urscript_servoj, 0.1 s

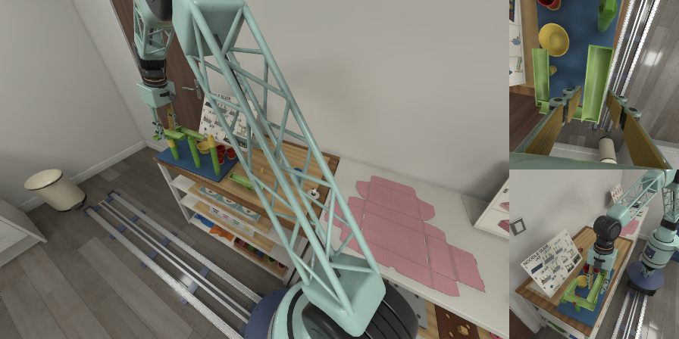R joints -19 42 74 6 54 152, 939 341 214, 14 14 -98, -69 72 0, 58. Torso joints 31. Base. Head -20 43. Camera 58 182 666, 69 -25 -68, -34 -94 0
servoj([-0.3282, 0.7309, 1.2971, 0.1083, 0.9350, 2.6454])
rq_move(171)
set_torso([0.031])
set_base([0.000, 0.000, 0.0000])
set_head([-0.3479, 0.7521])

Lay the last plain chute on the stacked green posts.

servoj([-0.3293, 0.7160, 1.2718, 0.1043, 0.9754, 2.6519])
set_base([0.000, 0.000, -0.0003])
